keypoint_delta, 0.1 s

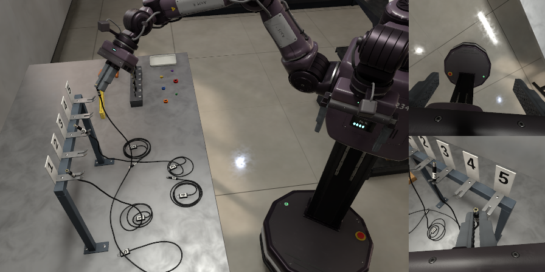R -298 559 748, -52 63 -58, -74 0 67, 7. L 302 497 486, 0 100 0, -87 0 49, 110. Camera 909, -1 72 70, 100 1 0

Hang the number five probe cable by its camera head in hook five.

R483502498495500503504500495 L498500500501501500501500500
